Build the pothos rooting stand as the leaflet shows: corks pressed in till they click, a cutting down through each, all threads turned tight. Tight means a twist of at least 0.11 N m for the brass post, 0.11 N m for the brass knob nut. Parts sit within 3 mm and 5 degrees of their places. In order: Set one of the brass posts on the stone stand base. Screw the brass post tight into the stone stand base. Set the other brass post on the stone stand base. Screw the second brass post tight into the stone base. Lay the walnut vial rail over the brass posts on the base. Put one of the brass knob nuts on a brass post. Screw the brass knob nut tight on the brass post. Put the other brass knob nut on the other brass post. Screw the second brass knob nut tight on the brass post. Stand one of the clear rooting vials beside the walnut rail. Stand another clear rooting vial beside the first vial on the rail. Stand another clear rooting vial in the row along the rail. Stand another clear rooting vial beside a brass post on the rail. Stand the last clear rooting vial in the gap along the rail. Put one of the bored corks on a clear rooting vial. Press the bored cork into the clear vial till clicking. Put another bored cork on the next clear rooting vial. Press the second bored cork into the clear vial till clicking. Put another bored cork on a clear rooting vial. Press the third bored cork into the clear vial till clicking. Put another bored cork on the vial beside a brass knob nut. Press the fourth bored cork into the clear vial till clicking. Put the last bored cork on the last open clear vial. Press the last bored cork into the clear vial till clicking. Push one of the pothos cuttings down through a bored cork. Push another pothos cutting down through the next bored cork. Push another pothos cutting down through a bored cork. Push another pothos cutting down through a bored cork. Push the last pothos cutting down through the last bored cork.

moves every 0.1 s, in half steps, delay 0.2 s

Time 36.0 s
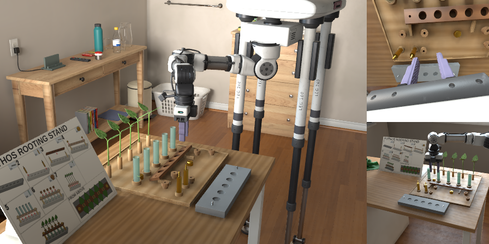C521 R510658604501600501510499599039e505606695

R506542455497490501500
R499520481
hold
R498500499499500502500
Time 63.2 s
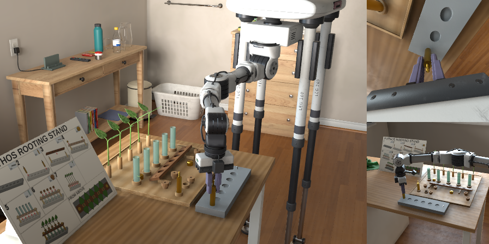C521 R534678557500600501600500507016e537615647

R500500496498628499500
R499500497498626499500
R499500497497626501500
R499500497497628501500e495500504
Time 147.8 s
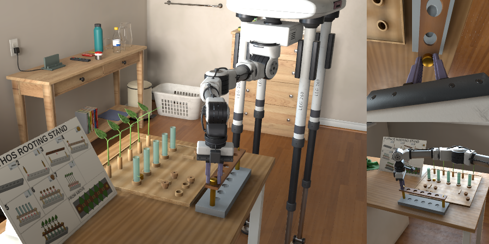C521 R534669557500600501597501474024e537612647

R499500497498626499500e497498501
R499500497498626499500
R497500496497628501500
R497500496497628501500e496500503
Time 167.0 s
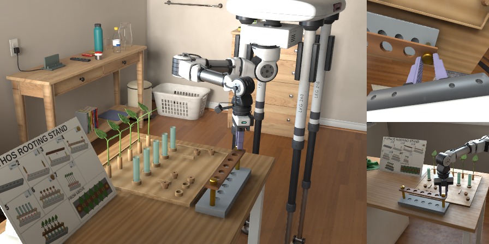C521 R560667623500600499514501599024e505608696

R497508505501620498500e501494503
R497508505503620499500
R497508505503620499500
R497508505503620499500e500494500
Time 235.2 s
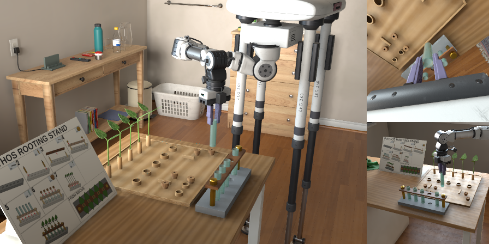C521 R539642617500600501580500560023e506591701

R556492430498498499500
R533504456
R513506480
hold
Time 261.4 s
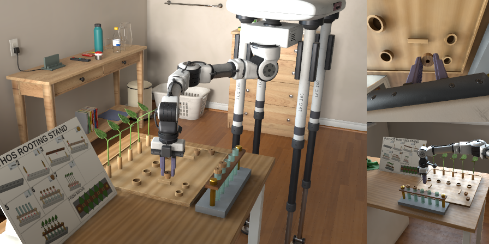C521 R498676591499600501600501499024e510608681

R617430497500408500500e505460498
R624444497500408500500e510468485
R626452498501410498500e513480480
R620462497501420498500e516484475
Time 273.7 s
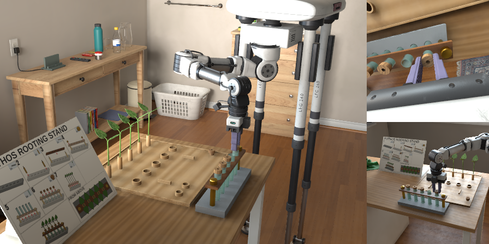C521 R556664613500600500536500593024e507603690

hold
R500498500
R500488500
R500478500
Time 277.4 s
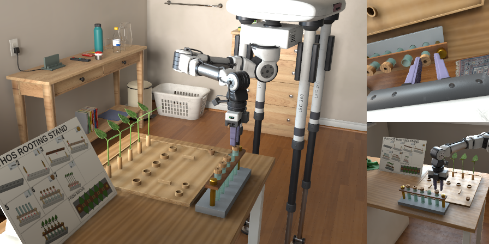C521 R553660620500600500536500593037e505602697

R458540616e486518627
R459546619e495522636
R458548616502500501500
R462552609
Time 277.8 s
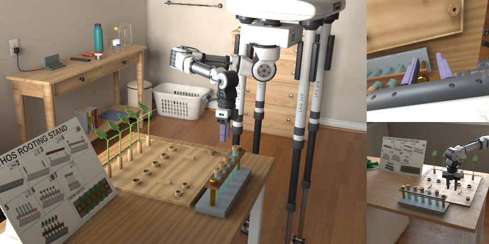C521 R545667642500600500536500593037e502605723

R466552597
R476546569
R486536538
R495520513
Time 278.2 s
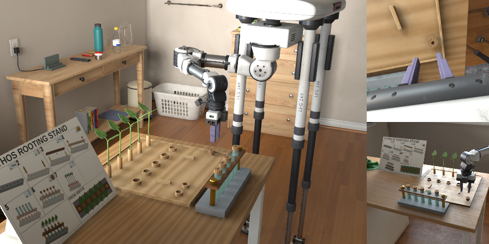C521 R539677662500600500536500593037e506610746

R498508504
hold
R500500500
R500502500
R500510500
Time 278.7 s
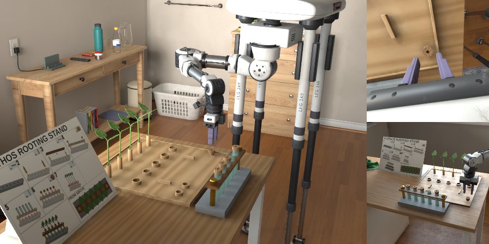C521 R538680663500600500536500593037e507612748

R497522501
R497538501e498510499
R497548501
R499544502
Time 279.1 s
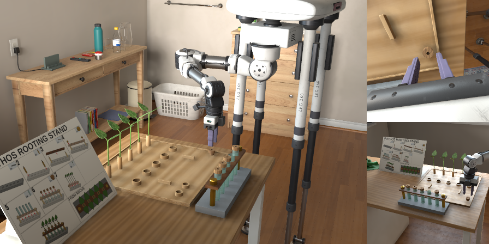C521 R538684664500600500536500593037e507613748

R499532502
R500518500
hold
hold
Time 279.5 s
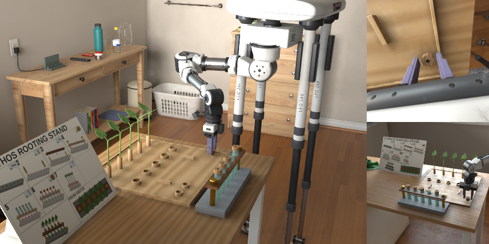C521 R538691664500600500536500593037e507616748

R500500500499500502463
hold
hold
hold
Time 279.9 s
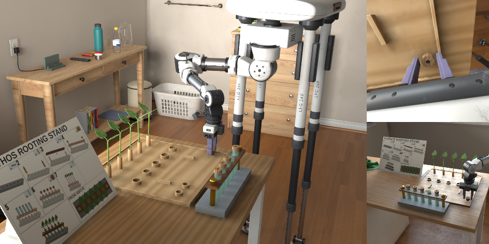C521 R538691664499600500536500593027e507617748

hold
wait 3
R501486498
R502468492
R507446470
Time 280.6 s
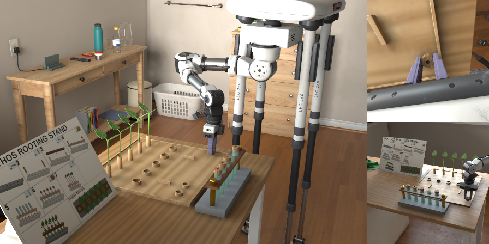C521 R538690664499600500536500593024e507616748

R513430443
R519424419
R521424407e483464393
R524430397e488462387
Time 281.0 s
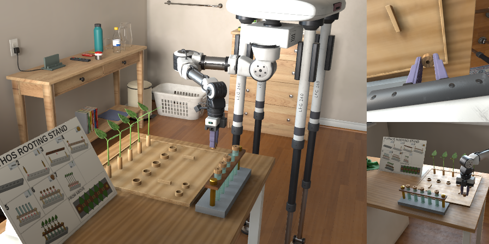C521 R540677654499600500536500593024e503611737

R524432392
R525436391
R523438390498500499500
R525444391e520472391
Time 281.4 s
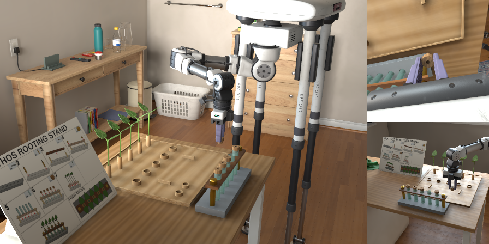C521 R544663632499600501536500593024e502604713

R525448391e528470394
R522462396e532480399
R520478408e530488419
R514500437
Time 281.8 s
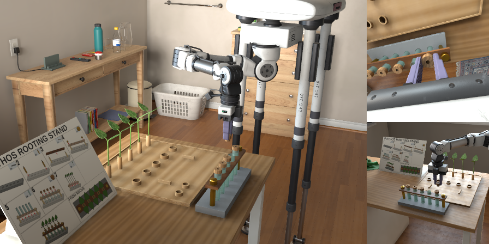C521 R549653610500600501536499593024e507599691

R506514467
R501514489
R499506497
R500502500
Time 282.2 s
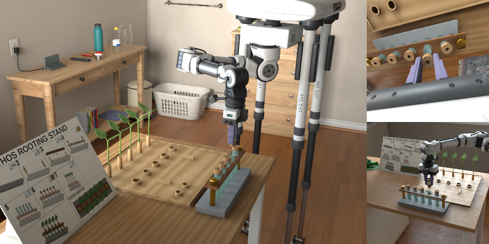C521 R551654601499600500536500593024e510599683

hold
R500504500
R500516500
R500530500
R500538500
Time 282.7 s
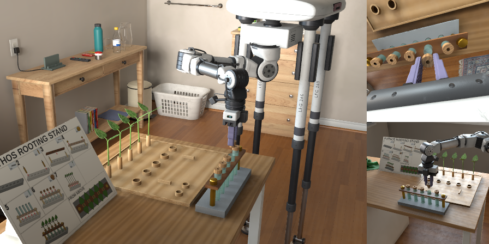C521 R551655601499600500536500593024e510600683

R500540500
R500536500
R498528499
R500516500
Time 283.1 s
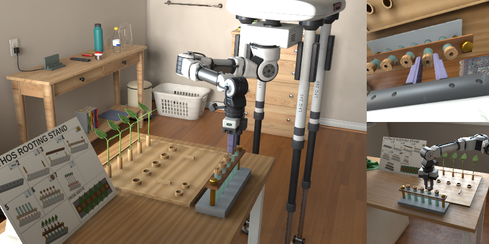C521 R551663601499600500536500593024e510604682

R500506500
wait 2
R500506500501500498510
R500506500501500498509
hold
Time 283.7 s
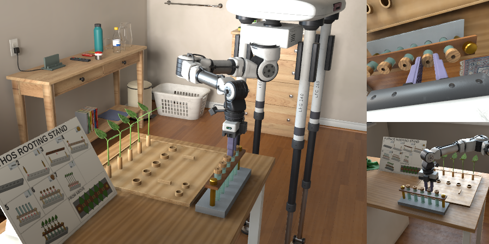C521 R551664601499600500536500593024e510605682

hold
hold
hold
R500492500e501490498
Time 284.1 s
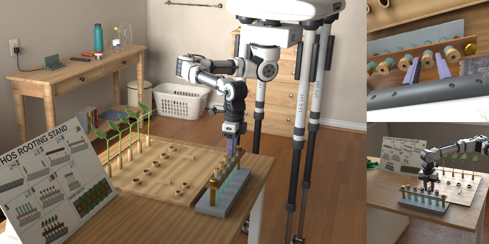C521 R551665601500600500536500593034e510606682

R500484500e501482503
R500476500
R499474502
R498476499
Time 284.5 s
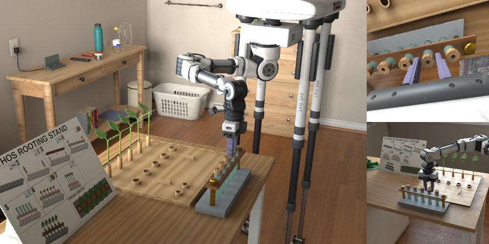C521 R551663601500600500536500593033e510604683

hold
hold
hold
R500500500500500500479
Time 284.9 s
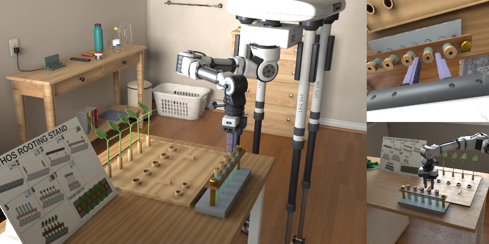C521 R551660601500600500536500593033e510602683

hold
hold
hold
hold
hold
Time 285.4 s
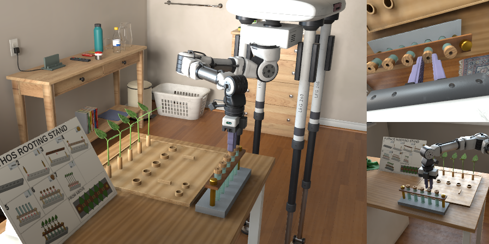C521 R551660601500600500536500593012e510602683

R500506500
R500518500
R500528500
R500532500
R499534502
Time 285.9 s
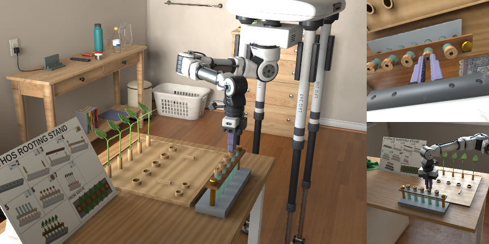C521 R551662601500600500536500593012e510604683

hold
hold
R498520499
R500504500
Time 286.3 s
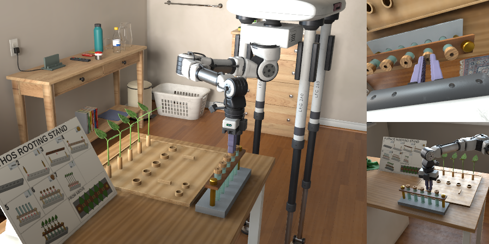C521 R551662601500600499536501593012e510604683

R500472500e502480501
R500442500e504464502
R500434500
R499456502
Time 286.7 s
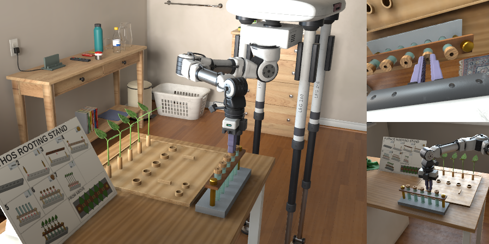C521 R551659601500600500536500593012e510601683

R500480500
hold
R500498500
hold
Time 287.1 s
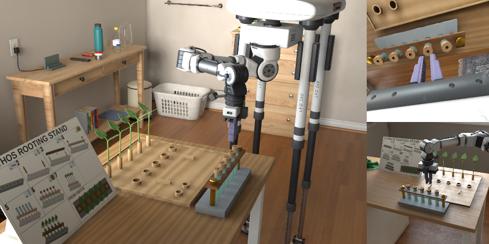C521 R551651601500600500536500593012e510598683

hold
B497495494
B493488484
B487479473
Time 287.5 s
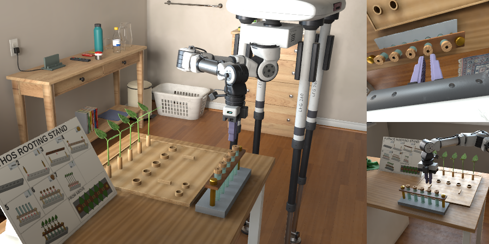C521 R551651601500600500536500593012e510598684

B483472463
B479466455
B476462450
B475461449
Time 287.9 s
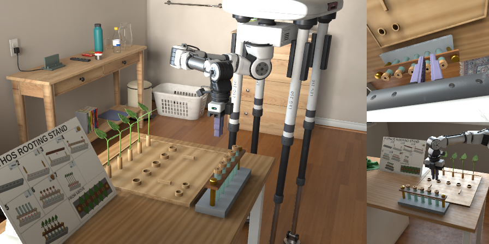C521 R533651617500600500544500590012e497598706

B476462451
B479466455
B482471462
B486478471
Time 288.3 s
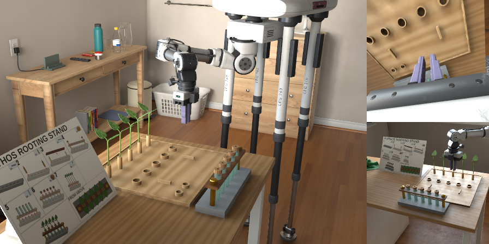C521 R501650652500600500558500582012e481598741

B492487482
hold
hold
hold
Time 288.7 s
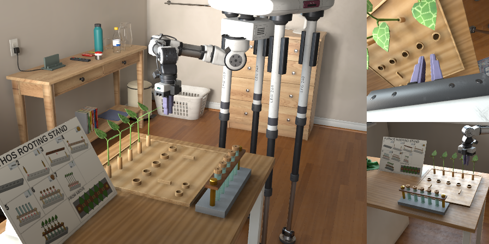C521 R491650666500600500562500578012e476598756

hold
hold
hold
hold
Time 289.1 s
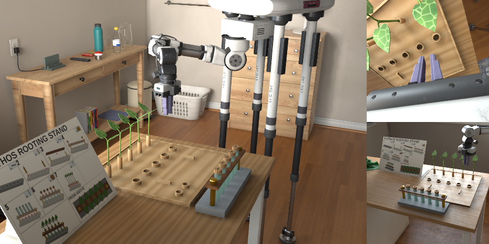C521 R492651665500600500562500578012e477598755

hold
R501488510497494501532
R503480520493482505500
R505484537480454512500
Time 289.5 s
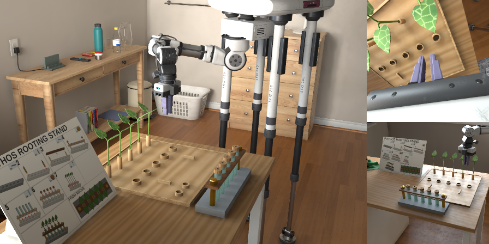C521 R492651665500600500562500579012e477598756

R508494552471426521500e494522608
R507504563465408531500e501532637
R502510564466402541500e512540645
R489514562469404549500e526552650
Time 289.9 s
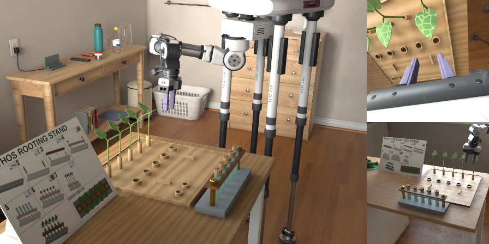C521 R493648675491597479519522596044e476601775

R477512560472406555500e541562652
R462512554475410564500e556560649
R449512548476414569500
R441512538480422575500
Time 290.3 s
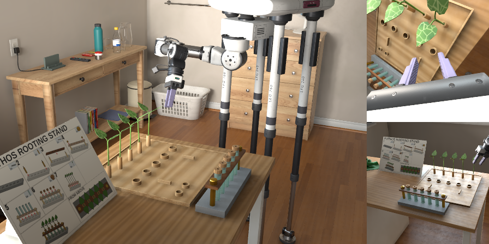C521 R490650686481586453455535582044e484612806

R438512530482432575500e576544603
R445516518489454558500
R458516507494476533500
R476512498498492512500
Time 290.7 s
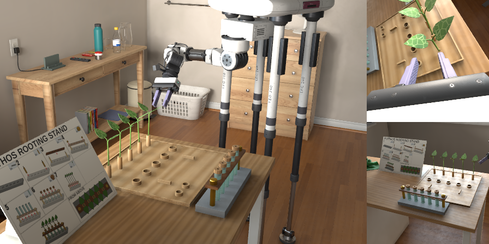C521 R477653694472564429408505540044e498621826

hold
R500500500500500500500
hold
hold
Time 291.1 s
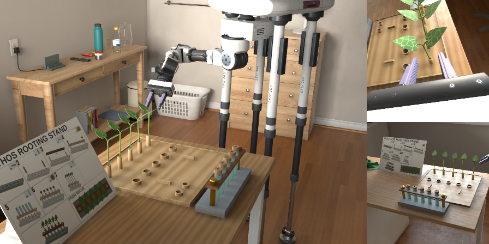C521 R474655693471562427407500536044e499623827

R499506488499500502500
R498514474498500504476
R492526455498500504500
R486534447498500504500
